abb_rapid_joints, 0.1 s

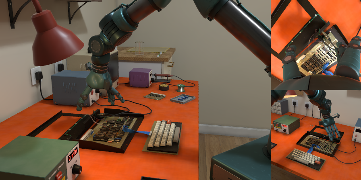R joints -32 43 88 9 35 113, 630 334 89, 27 2 -96, 6 -100 0, 123, tips 0 -72 146, 35 100 131, 12 70 147, -12 70 147, -35 103 129. Camera -307 740 429, 81 -51 -27, -53 -85 0
MoveAbsJ [-32.4,43.0,88.1,9.1,34.7,112.9], vmax, fine, tool0;
g_MoveTo 122.9;
Set_thumb [0.0,-71.5,145.5];
Set_index [34.5,100.1,131.5];
Set_middle [11.5,69.5,147.4];
Set_ring [-11.5,69.6,147.1];
Set_little [-34.5,102.5,128.9];

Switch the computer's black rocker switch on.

MoveAbsJ [-32.5,42.0,89.8,6.5,32.7,106.3], vmax, fine, tool0;
g_MoveTo 105.7;
Set_thumb [0.0,-62.5,144.5];
Set_index [34.5,102.7,128.9];
Set_middle [11.5,59.5,147.3];
Set_ring [-11.5,59.6,147.1];
Set_little [-34.5,102.6,128.8];
